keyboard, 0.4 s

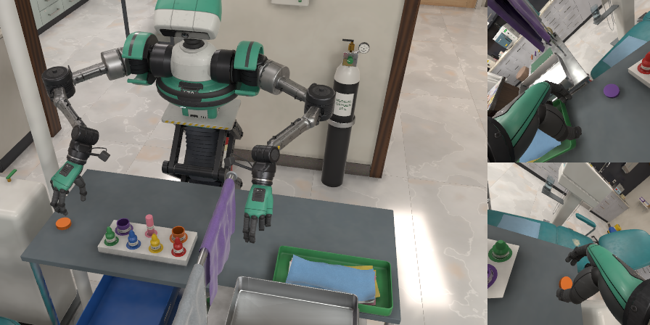R -523 1007 1152, 0 100 -1, -58 -1 -82, 60, tips 15 9 124, 23 84 126, 6 84 126, -10 40 66, -22 39 60. L 33 985 1023, 1 100 -1, 20 1 98, 61, tips 15 -9 125, 23 -85 126, 6 -85 126, -10 -40 66, -21 -39 59. Base. Camera 1115, 0 59 81, 100 -1 0

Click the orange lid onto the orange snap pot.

R> a41 f34 w15 e5 z2
